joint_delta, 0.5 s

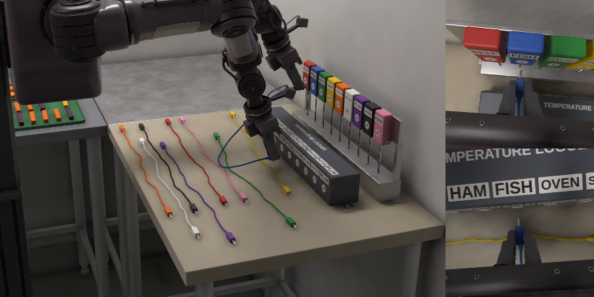R joints 94 -1 -128 73 -50 -3 -12, 572 4 42, 31 -1 -95, -1 -100 0, 11. L joints 102 21 -122 69 -50 -2 -39, 706 153 166, 47 -1 -88, -1 -100 0, 11. Torso joints 803. Base. Camera -125 -1575 812, 31 86 -40, 94 -33 0

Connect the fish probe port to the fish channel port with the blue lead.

R455507558425465488421489 L484461496417505536475489 B500500500
